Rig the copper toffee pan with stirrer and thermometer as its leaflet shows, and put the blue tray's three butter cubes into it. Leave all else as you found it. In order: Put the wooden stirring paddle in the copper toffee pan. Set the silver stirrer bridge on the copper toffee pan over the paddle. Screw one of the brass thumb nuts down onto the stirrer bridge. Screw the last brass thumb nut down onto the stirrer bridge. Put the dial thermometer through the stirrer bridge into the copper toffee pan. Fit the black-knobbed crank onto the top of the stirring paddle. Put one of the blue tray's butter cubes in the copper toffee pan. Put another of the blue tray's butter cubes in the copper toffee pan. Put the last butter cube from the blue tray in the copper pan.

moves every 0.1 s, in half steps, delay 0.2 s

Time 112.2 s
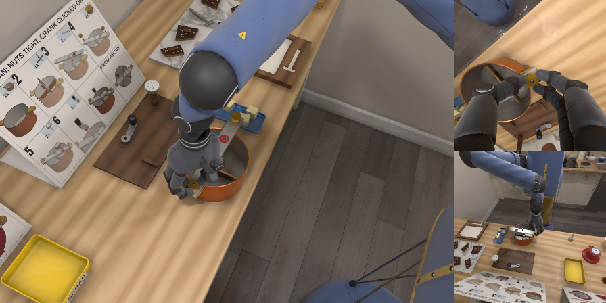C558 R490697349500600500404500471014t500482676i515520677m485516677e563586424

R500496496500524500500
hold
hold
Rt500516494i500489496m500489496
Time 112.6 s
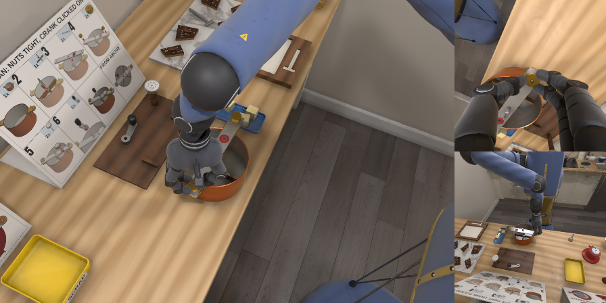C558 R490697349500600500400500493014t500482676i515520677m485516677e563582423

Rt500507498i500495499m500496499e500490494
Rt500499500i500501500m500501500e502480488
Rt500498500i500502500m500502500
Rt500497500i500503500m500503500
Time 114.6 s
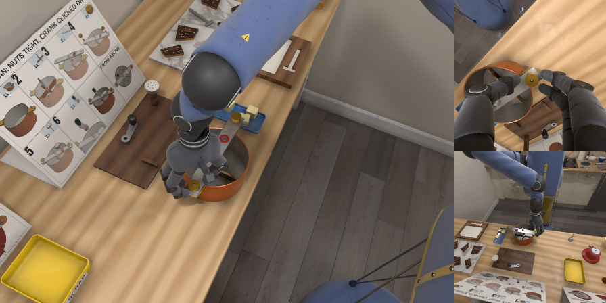C558 R490696349500600500415500447036t500470677i515528678m485528678e565574419

R498498496500404500500
R498498496500402500500e503470477
R498498496500402500500
R499496498500404500500e503470477
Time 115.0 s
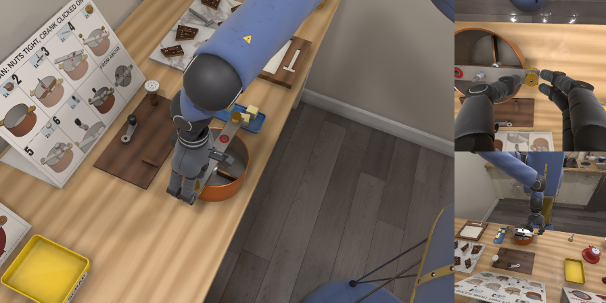C558 R489697349500600500474500404036t500470677i515528678m485528678e566567415

R499498498500402500500
R498498494498402501500e503472475
R498498494498404501500
R498496496501402502500
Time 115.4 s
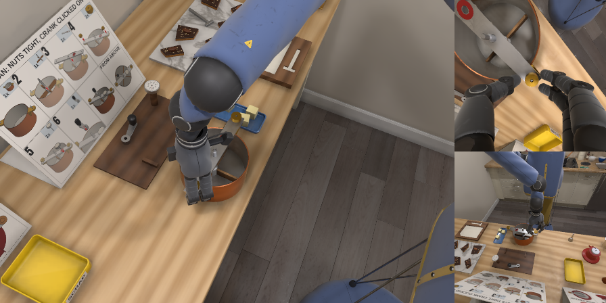C558 R488697348500600500547500412036t500470677i515528678m485528678e567560409

R500498496501402502500e502470469
R502498495500402500500
R502496495500402500500e503470466
R502498495498402501500
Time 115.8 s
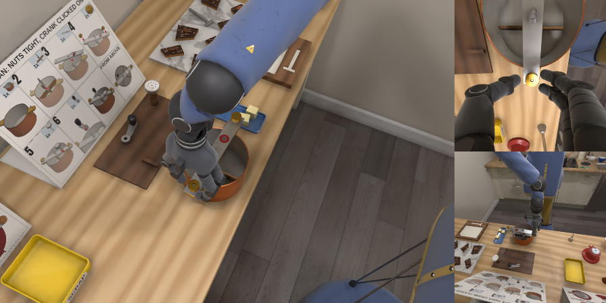C558 R488696348500600500595500468036t500470677i515528678m485528678e567552402

R502498495498400501500e504470464
R503498497498398501500
R502496495501398502500
R503498497500396500500e503472455
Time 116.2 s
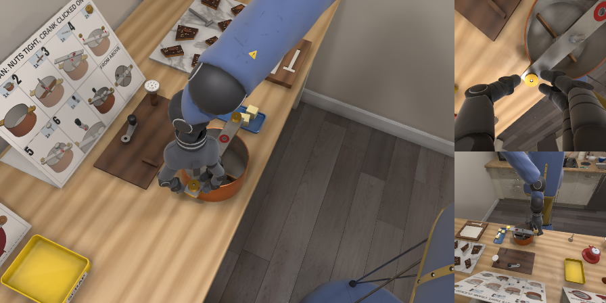C558 R488696347500600499590500543036t500470677i515528678m485528678e569545393

R505498496500398500500
R504498498498398501500e503476455
R504498498498396501500
R504496498498398501500
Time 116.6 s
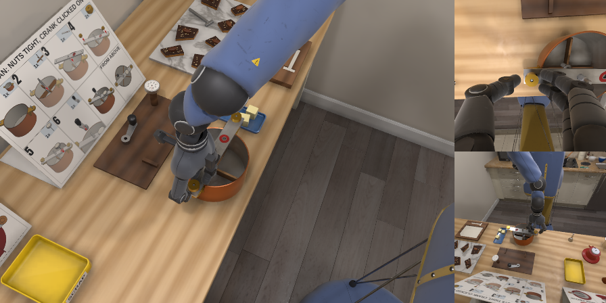C558 R489697347500600500523500597036t500470677i515528678m485528678e570538382

R504498498498400501500e501482450
R502500499500400500500
R502500499501416502500e496498480
R502498499498436501500e495512524
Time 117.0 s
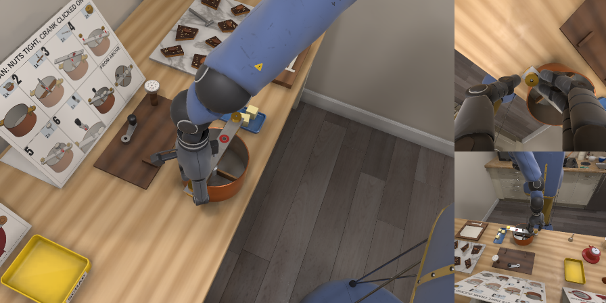C558 R490697348501600500456500590036t500470677i515528678m485528678e571533370

R503500501498462501500e495514528
hold
hold
R502496495502500499500
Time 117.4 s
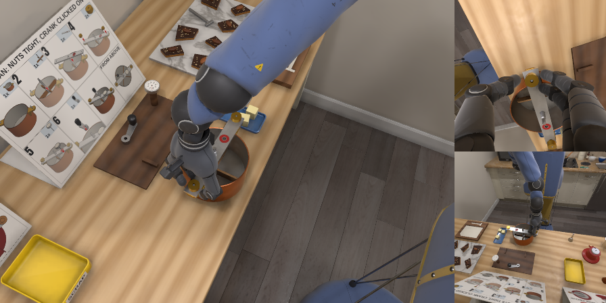C558 R490697348500600500430500572036t500470677i515528678m485528678e571534373

hold
Rt500503500i500498500m500498500
Rt500505500i500495500m500496500
Rt500505500
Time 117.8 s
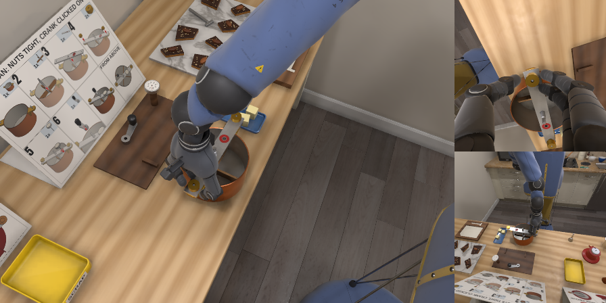C558 R490697348500600500430500572036t500470677i515528678m485528678e571534373

Rt500505500i500495500m500496500
Rt500505500i500495500m500496500
Rt500505500i500495500m500496500
Rt500505500i500501500m500496500
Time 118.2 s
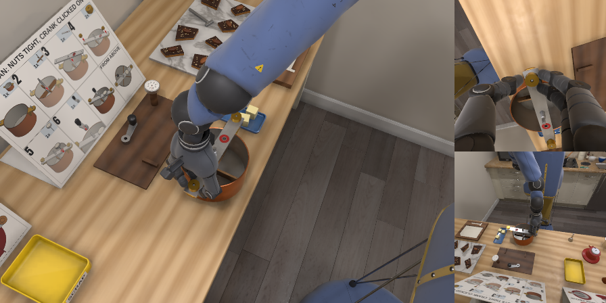C558 R490697348500600500430500572024t500477677i515523678m485523678e571534373

Rt500505500i500501500m500496501
R501498497500502500500t500500499m500496501
R498498496500518500500t500499500m500495500e493522540
R498498496500542500500t500504499i500497499m500498499e488542581
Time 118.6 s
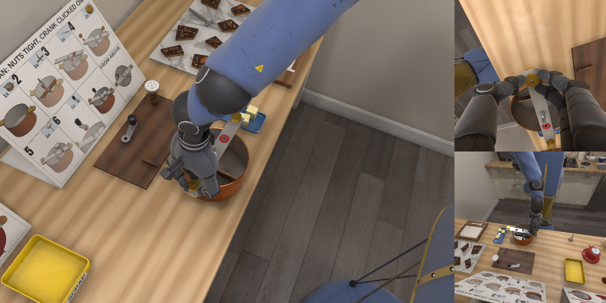C558 R490697348500600500431500572019t500480677i515523678m485519679e571534373

R498500496500568500500t500512496i500491497m500493496e483568615
R498500496500590500500t500519492i500486495m500487494e484574607
R498498496502600499500t500520491i500485495m500485494
R498498496502604499500t500520491i500487496
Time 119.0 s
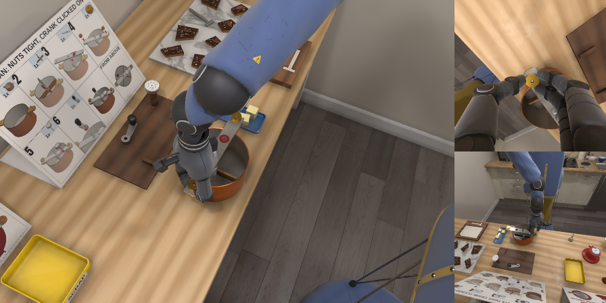C558 R489697347500600499482501598015t500481676i515520677m485518677e569545394

R498498496502604499500i500488496
R499496498502600499500
R499498498502598499500t500519492e488536529
R499498498502596499500
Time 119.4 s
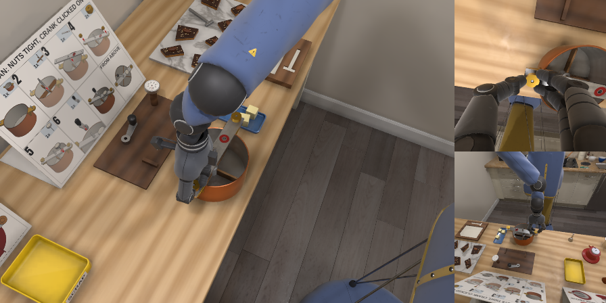C558 R489697347500600500549500587015t500482676i515520677m485518677e567554403

R500498500500598500500
R500496500500598500500e493538529
R500498500501598497500
R500498500501596497500
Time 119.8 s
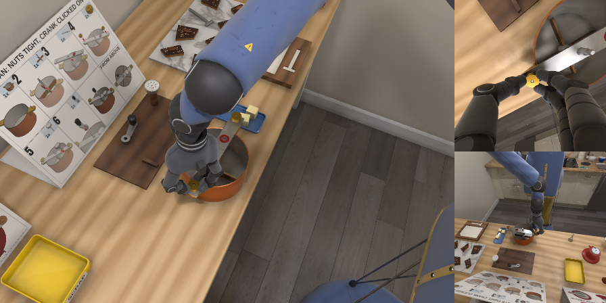C558 R488697348500600499598500521015t500482676i515520677m485518677e566562410

R502498499500598500500e495534524
R502496499502598499500
R502496499502598499500
R502498499500592500500e495526515
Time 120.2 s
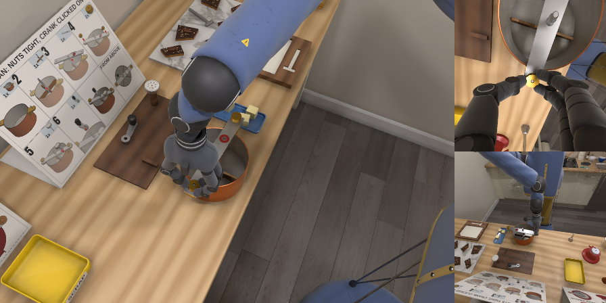C558 R488697348500600500590500457015t500482676i515520677m485518678e565569415

R503498497500586500500e497514508
R503496497502586499500
R503496497500590500500e495530513
R503498497500592500500
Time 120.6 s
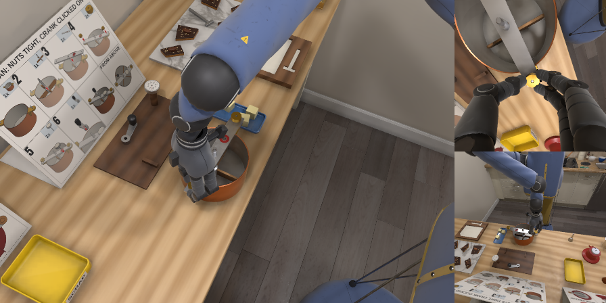C558 R489697349500600500542500409015t500482676i515520677m485518678e564573418

R503496497500594500500
R502496495499594498500e493532514
R502498495499594498500
R502498495502594499500e493530509
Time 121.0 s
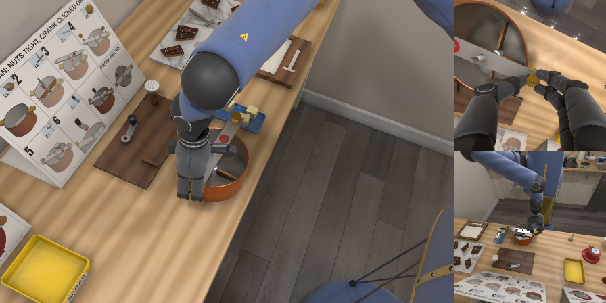C558 R489697349500600500471500404014t500482676i515520677m485518678e564580422

R501496493502594499500
R500496494500594500500e495528509
R500496494500590500500
R500498494500576500500e498498496
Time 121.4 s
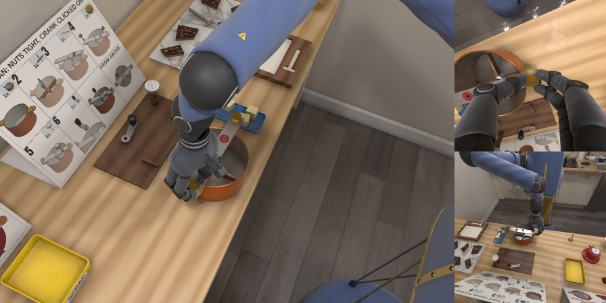C558 R490697349500600500415500447014t500482676i515520677m485518678e563586424

R500496496500560500500e503466486
R500498496500534500500e503470488
R498498496500512500500
hold
